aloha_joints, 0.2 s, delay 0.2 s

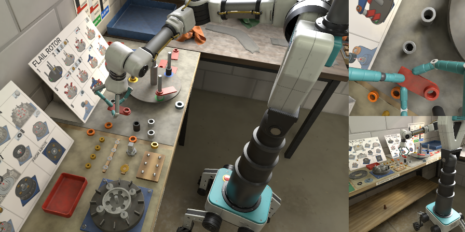R joints 79 6 -99 84 67 -75 -107, 616 125 821, 19 4 -98, -97 -17 -19, 25, tips 0 -11 159, 22 5 165, -22 5 165. Torso joints 373. Base. Camera 112 736 1624, 24 -64 -73, -91 -41 5
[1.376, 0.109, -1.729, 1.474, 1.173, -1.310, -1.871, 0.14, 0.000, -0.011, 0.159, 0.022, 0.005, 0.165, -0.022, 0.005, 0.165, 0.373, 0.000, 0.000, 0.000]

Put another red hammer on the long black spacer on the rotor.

[1.400, 0.145, -1.712, 1.524, 1.191, -1.335, -1.869, 0.06, 0.000, -0.011, 0.159, 0.005, 0.002, 0.157, -0.005, 0.002, 0.157, 0.373, 0.000, 0.000, 0.000]
